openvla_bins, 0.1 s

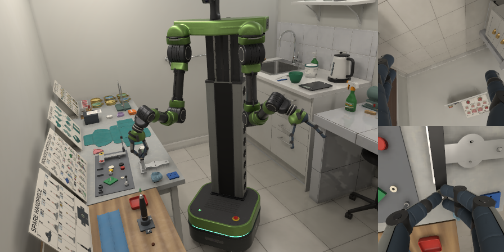R -261 158 1671, 13 92 38, 96 -22 19, 0, tips 0 -7 145, 12 8 147, -12 8 147. L 551 67 1429, 31 93 -21, 93 -34 -16, 126, tips 0 75 145, 12 -74 147, -12 -74 147. Base. Camera 1705, -8 -91 -40

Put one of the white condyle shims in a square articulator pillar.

128 128 128 128 128 128 1 128 126 128 128 129 129 128 129 128 128 128 128 128 128 128 255 128 128 128 128 128 128 128 128 128 128 128 128
